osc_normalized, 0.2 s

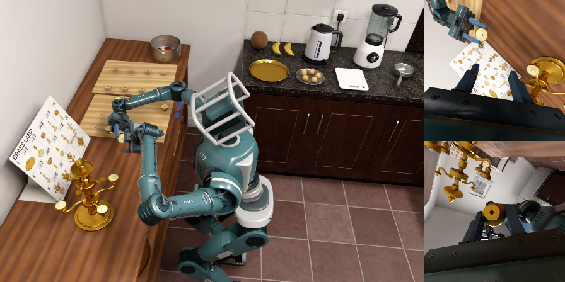R 493 -94 199, -30 95 -6, -70 -26 -67, 41. L 427 44 306, 54 -44 -72, -12 81 -58, 58. Base. Camera 47 1168 1407, 3 -73 -68, -100 -8 4

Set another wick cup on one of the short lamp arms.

[0.000, 0.000, 0.000, 0.000, 0.000, 0.000, 0.44, 0.031, -0.171, -0.111, -0.059, -0.168, -0.478, -0.05, 0.000, 0.000, 0.000]
